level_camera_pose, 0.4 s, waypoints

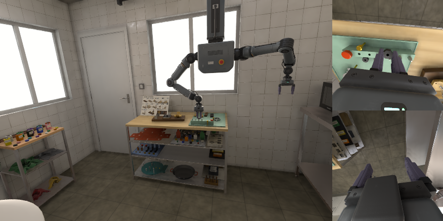R 1124 318 1601, 0 100 0, 95 0 -32, 94. L 325 558 1768, 0 100 -1, -91 0 41, 25. Base. Camera 655, -2 25 97, 100 7 0
R781579650500600500595500468094 L581639692500600499409500541025 B500500500

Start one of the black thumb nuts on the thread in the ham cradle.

L568632708500600499404500527000
